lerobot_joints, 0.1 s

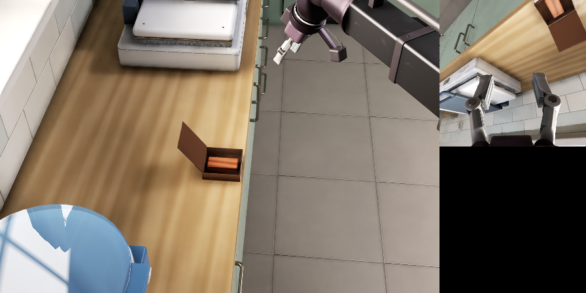R joints -35 99 104 7 -69 -20, 653 449 294, 22 29 -93, -80 60 0, 42. Torso joints 855. Camera -392 467 1057, 71 8 -70, 10 -99 -2
{"j1.pos": -35.0, "j2.pos": 98.7, "j3.pos": 104.2, "j4.pos": 6.9, "j5.pos": -69.4, "j6.pos": -19.5, "grip.pos": 60, "t1.pos": 855.0}

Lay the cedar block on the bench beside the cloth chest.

{"j1.pos": -36.3, "j2.pos": 100.7, "j3.pos": 106.1, "j4.pos": 11.0, "j5.pos": -68.3, "j6.pos": -27.5, "grip.pos": 60, "t1.pos": 855.8}
